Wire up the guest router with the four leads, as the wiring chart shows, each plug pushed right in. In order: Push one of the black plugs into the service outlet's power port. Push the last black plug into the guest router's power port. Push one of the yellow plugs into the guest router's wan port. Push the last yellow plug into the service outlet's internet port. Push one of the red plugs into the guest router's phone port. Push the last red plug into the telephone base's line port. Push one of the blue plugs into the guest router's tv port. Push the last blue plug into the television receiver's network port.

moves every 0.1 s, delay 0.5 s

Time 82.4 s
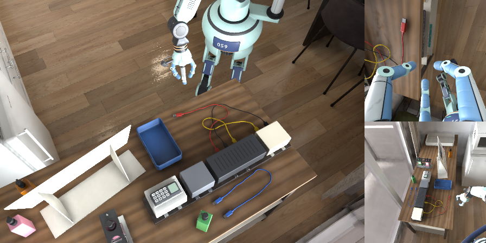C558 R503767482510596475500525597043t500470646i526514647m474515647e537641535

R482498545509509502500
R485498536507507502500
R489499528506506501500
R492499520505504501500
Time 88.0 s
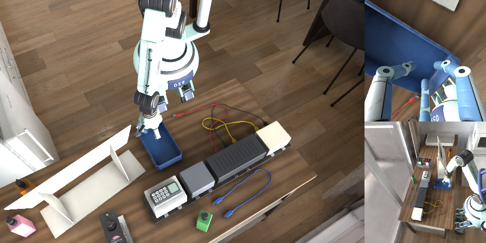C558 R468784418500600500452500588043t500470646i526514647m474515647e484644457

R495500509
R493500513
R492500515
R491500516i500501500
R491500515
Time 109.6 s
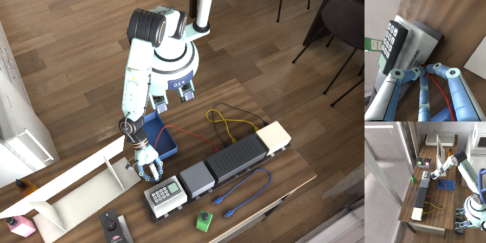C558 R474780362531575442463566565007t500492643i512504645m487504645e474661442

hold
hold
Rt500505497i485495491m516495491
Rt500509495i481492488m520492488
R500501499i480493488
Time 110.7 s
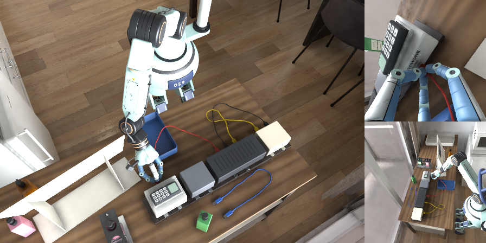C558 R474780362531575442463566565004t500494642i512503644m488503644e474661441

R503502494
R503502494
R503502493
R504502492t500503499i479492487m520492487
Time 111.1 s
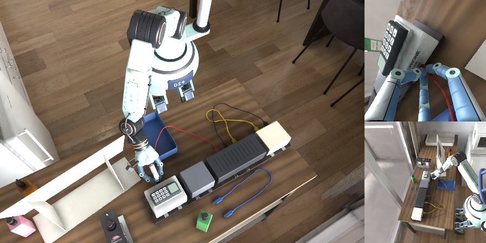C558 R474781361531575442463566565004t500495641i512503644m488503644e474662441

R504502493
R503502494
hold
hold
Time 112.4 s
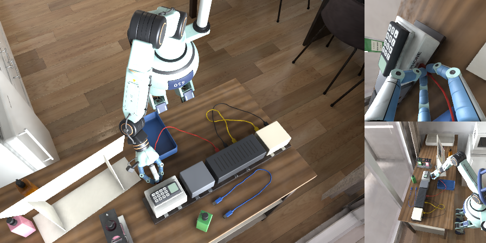C558 R474781361531575442463566565007t500495641i513503645m486504645e475661441

R539465494501516507500t500492503i504504501m496504501
R534476492501513505500i502502501
R530486491500510503500t500498501
R527491490499509502500
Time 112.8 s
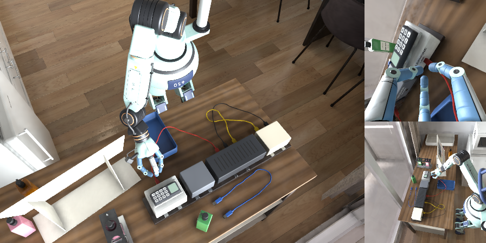C558 R475769365525576440465565568025t500482643i520509645m480509645e477653448

R522492492500507502500t500499500
R511497497
R502499499500501500500
hold
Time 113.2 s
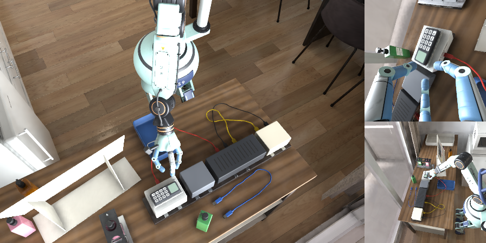C558 R492756362505578438475561575042t500471647i526514647m475515647e494643459

hold
hold
R511500499501504499500
R523500496501509499500
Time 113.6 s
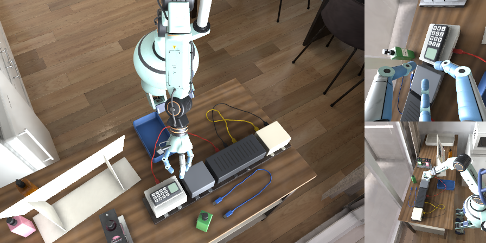C558 R497754360500579438480561577043t500470647i526514647m474515647e498643459

R537500491501515499500
R545500485501519498500
R549500479501521497500
R548501477500521498500
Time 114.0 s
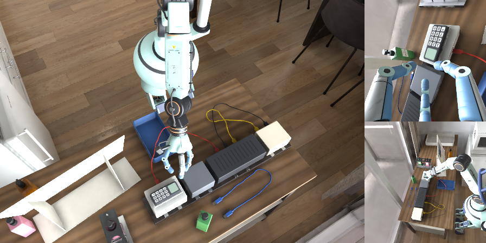C558 R499754360499579438482560578043t500470647i526514647m474515647e498643459

R543507477499520498500
R538515477498519498500
R533525477497519499500
R531533476495520500500
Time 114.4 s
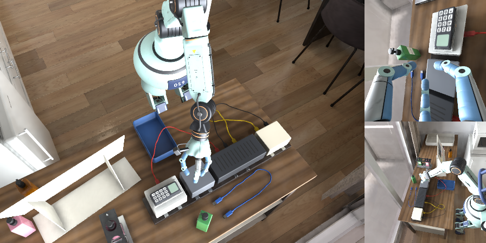C558 R514754355488580441502559581043t500470647i526515647m474515647e506646457

R531538476494521499500
R529537477495520499500
R521534481496515500500
R513532486497509500500
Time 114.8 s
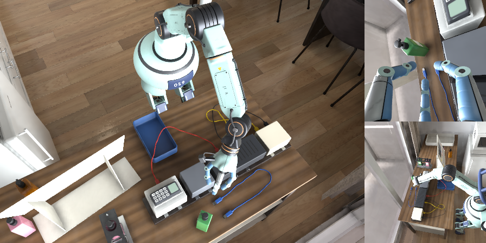C558 R533760344471580448531560574043t500470647i526515647m474515647e522665444

R504524491498504499500
R499517495
R498509498499500500500
R499504499
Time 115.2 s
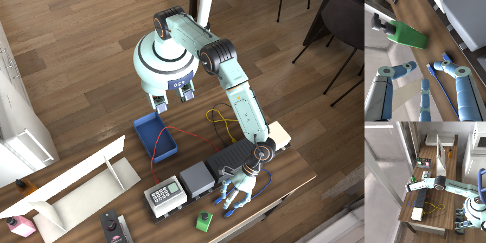C558 R545777335457577454551563558043t500470647i526515647m474515647e534695434

hold
hold
hold
R500500499t500502499i497499499m502499499
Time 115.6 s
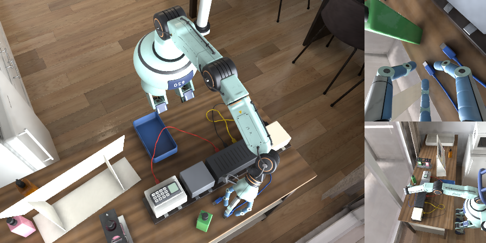C558 R546784332455577454554564555043t500470647i526515647m474515647e535707433

R501502498500501500500t500506498i493496498m507496498
R501503497t500505500i496498500m504498500
R502503497499502500500i497498501
R501504498t500502501i498499501m502499501
R501505499t500502499i497498499m503498499
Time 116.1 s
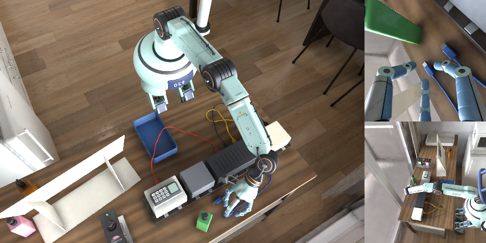C558 R546785332455577454553564555043t500471647i525514646m475515646e535707432

R500505499t500506498i493496497m508495497
R500504499t500501500i498499500m501499500
R500503500t500503500i496498499m503498499
R500503500t500498502i503502502m497502502
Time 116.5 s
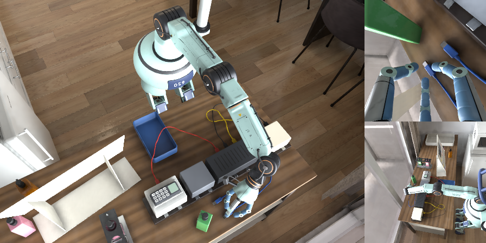C558 R546786331454577455555564553033t500475646i521512647m479513646e535711432

R501503500
hold
R500502500t500499500
R500502500
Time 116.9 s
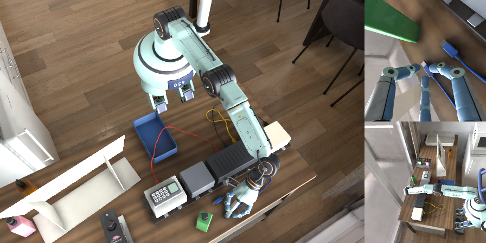C558 R546788331454576455555564553024t500479646i517510645m483510645e535715432

R500503500
R500504500i501501500
R500500500
Rm499502501
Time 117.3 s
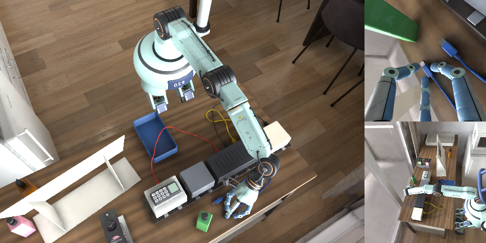C558 R546789331454576455555565553028t500478647i519511647m481511646e535716432

Ri501502501m499502501
hold
hold
hold
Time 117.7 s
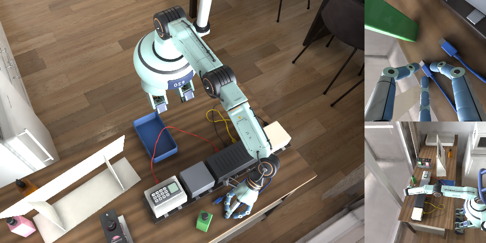C558 R547789331454576455555565553027t500477647i519509646m481509646e536716432

Rt500503500i498500500m502500500
R499501499t500506500i496498500m504498500
hold
R499501500t500501500i499499500m501499500
Rt500505498i494497498m506497498
Rt500508496i490495495m510495495
Rt500508496i490495495m510495495
Rt500504498i492496496m508496496
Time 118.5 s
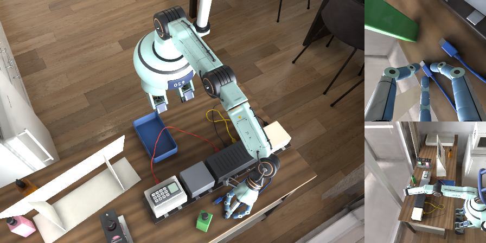C558 R546789331454576455555564553022t500481647i517509646m483509647e535716432

Rt500502499i492497496m509497496
R501501500t500501500i491498496
hold
R500500500
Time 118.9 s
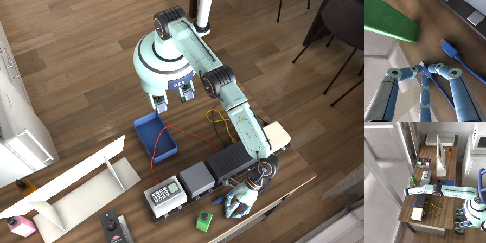C558 R546790331454576455555565553011t500488644i513506645m487506645e535716432

hold
hold
R500490500
R500479501
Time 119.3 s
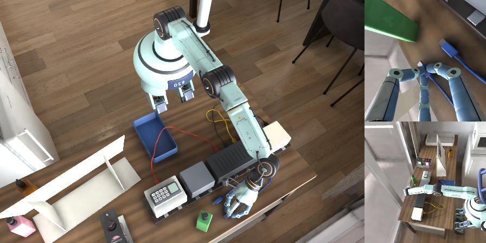C558 R546790331454576455555564553008t500491643i513504645m488504645e535716432

R499467501
R499458501500499501500
R498448502499495502500
R498444503497491503500
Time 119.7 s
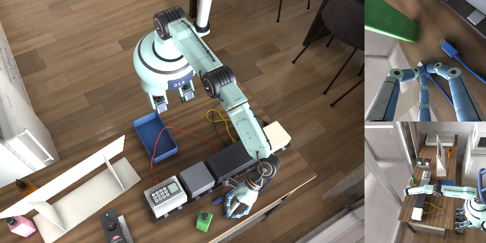C558 R546789331454576455555564553008t500491643i513504645m488504645e535714432

R497442503495486504500
R496442502495482506500
R495442503494480506500
R495444503493479504500
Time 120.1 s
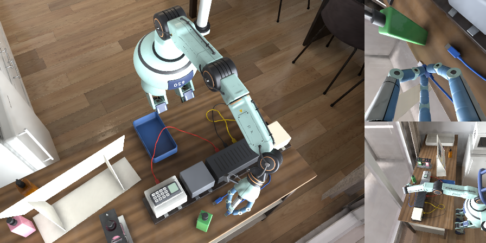C558 R546773331454576453553565554008t500491643i513504645m488504645e534698434

R495444503492480502500
R495443503492481502500
R495445504493482501500
R495444504492482501500
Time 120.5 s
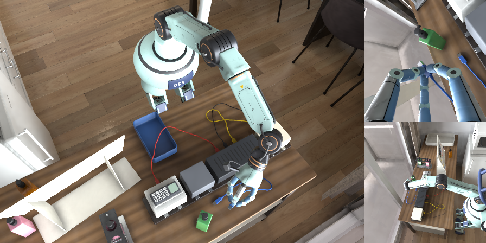C558 R545748332462568438535573559008t500491643i513504645m488504645e529671443

R495444505491482501500
R496443505491482500500
R497444505491480499500
R497444505490478497500
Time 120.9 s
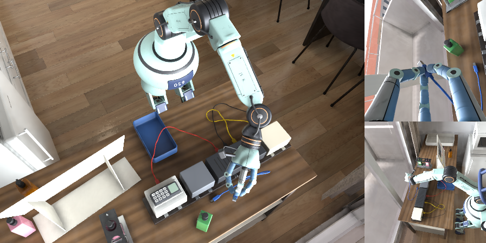C558 R543725332478560423516580557008t500491643i513504645m488504645e521655453

R498445504489477496500
R500443504488476495500
R500444504488477496500
R498443503489479498500
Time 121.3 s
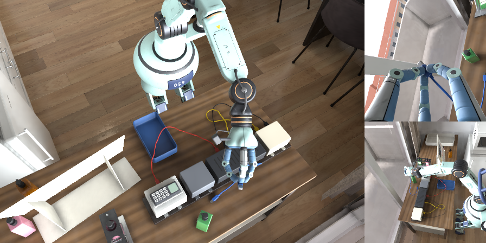C558 R542697334504547412498588547008t500491643i513504645m488504645e509639468

R497443502490482498500
R497444502492485497500
R497443502494487496500
R497443503497489496500
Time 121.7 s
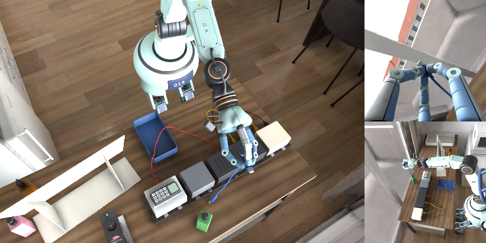C558 R542675336532532411491595531008t500491643i513504645m488504645e503634474

R497450504500490497500
R497459506503491499500
R496469509504492502500
R495480512504494504500
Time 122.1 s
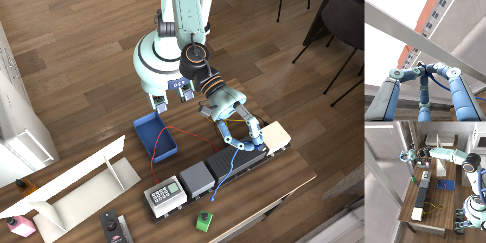C558 R542646339559517421487598512008t500491643i513504645m488504645e498634474

R494489517505495504500
R492495521505494505500
R491498527505493506500
R489500531505493507500
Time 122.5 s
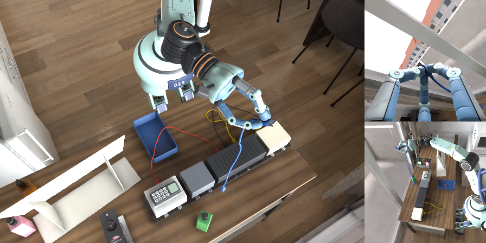C558 R541627341569516430488599511008t500491643i513504645m488504645e496636470

R488501537506492507500
R486501542506491508500
R485501546506490509500
R483501551507490510500
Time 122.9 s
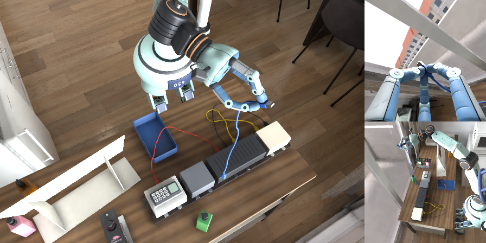C558 R538622350574527439479596517008t500491643i513504645m488504645e493635470

R482502556507489511500
R481503560506488512500
R482505558506487513500
R484507555506487513500
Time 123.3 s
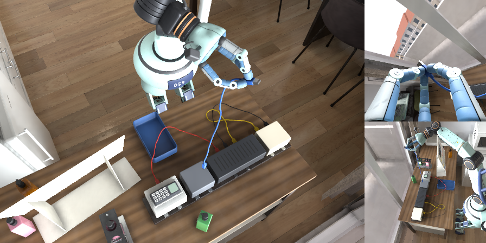C558 R533623367577540450466592521008t500491643i513504645m488504645e492631479

R486513551505487512500
R488519547505488512500
R489524542504488512500
R490528538503489511500
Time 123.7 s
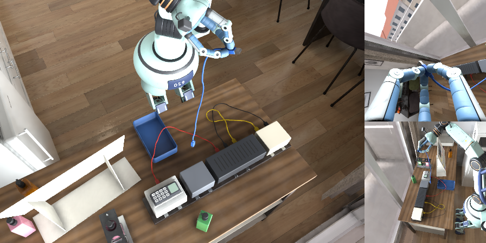C558 R525624392576556466448583522008t500491643i513504645m488504645e492628491

R492530533502490510500
R494529528502491510500
R495526522502492509500
R497522518501492508500
